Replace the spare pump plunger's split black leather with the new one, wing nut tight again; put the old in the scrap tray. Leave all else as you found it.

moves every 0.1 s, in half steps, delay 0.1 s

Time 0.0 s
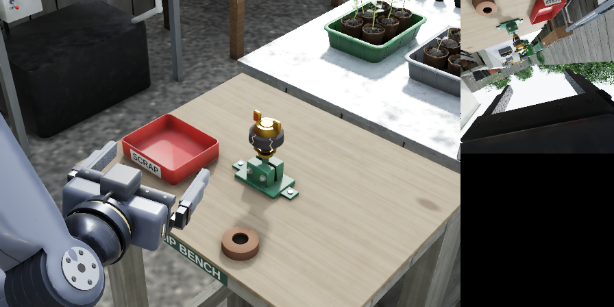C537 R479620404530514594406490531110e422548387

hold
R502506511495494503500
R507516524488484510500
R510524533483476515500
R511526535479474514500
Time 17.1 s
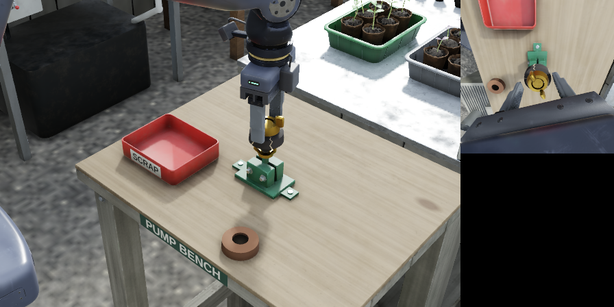C537 R515651463500600500552500585063e444556435

R498500500500610500500
R500498500500610500500
R500498500502608500500
R498498498502608500500
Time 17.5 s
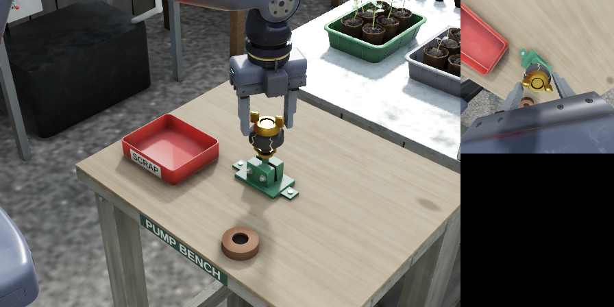C537 R515651463501600499596500528063e444556435

R498498498502608502500
R498498500502610502500
R498500500502610500500
R498500500500610500500
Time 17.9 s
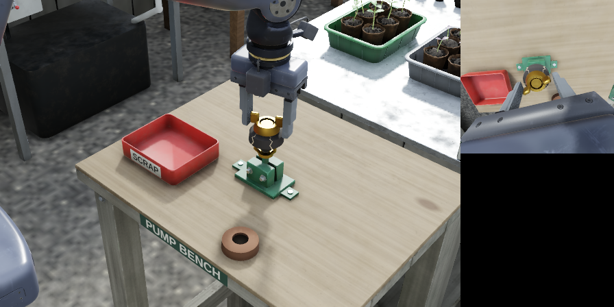C537 R516650463500600500586500449063e445557435

R498498498500608500500
R500498500502610500500
R498498500502610500500
R498498500502608500500
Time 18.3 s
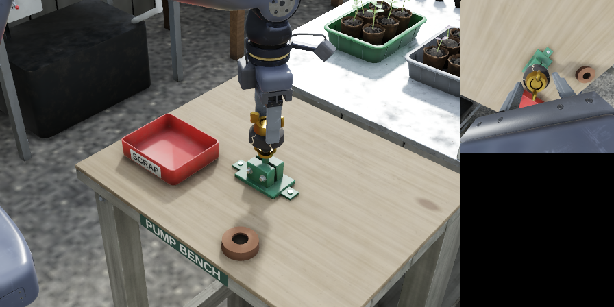C537 R515650463500600500510500400063e444556435

R498498500502610500500
R500498498502602500460
R500500498500566500460
R498500498500526500460
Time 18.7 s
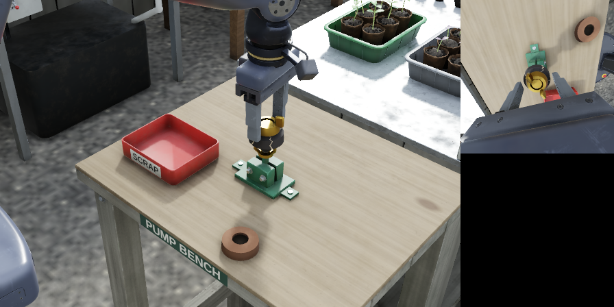C537 R516650463500600500435500424062e444556435

R498498500500506500460
R498498498500500500460
R496498497500500500490
R496498497500500500490
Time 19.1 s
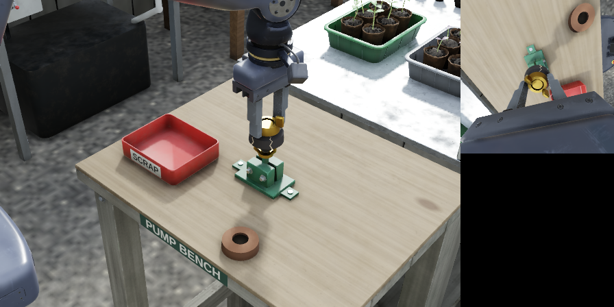C537 R516651464501600500426500433043e444556435

R496498497500498500490
hold
hold
R496498497500454500500
R496498497500408500500
